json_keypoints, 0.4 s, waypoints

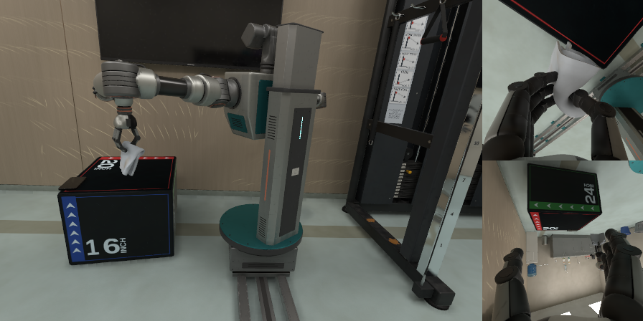R 504 -249 713, 19 80 -57, -97 23 0, 126, tips 0 -76 145, 23 74 147, 0 74 147, -23 74 147. L 331 545 644, 0 0 -100, 0 -100 0, 17, tips 0 16 145, 23 -15 146, 0 -19 147, -23 -15 146. Base. Camera -814 840 944, 73 -61 -29, -62 -78 6
{"right": {"points": [481.5, -344.5, 781.9, 575.3, -265.2, 713.7, 433.0, -232.1, 713.1], "thumb": [0.0, -75.5, 145.0], "index": [23.0, 73.8, 146.7], "middle": [0.0, 73.8, 146.7], "ring": [-23.0, 73.8, 146.7]}, "left": {"points": [331.3, 545.5, 763.9, 331.0, 527.0, 643.9, 331.1, 563.9, 643.9], "thumb": [0.0, 15.7, 144.9], "index": [23.0, -14.6, 146.1], "middle": [0.0, -18.9, 147.1], "ring": [-23.0, -14.7, 146.3]}, "base": [0.0, 0.0, 0.000]}

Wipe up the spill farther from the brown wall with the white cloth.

{"right": {"points": [481.5, -344.3, 782.1, 575.1, -264.9, 713.9, 432.8, -231.9, 713.3], "thumb": [0.0, -75.3, 145.1], "index": [23.0, 73.6, 146.8], "middle": [0.0, 73.6, 146.8], "ring": [-23.0, 73.6, 146.8]}, "left": {"points": [330.7, 545.4, 764.0, 330.7, 534.7, 644.0, 330.8, 556.5, 644.0], "thumb": [0.0, 10.4, 142.8], "index": [23.0, -12.0, 145.4], "middle": [0.0, -12.3, 145.0], "ring": [-23.0, -13.7, 145.1]}, "base": [34.3, -24.0, -0.237]}
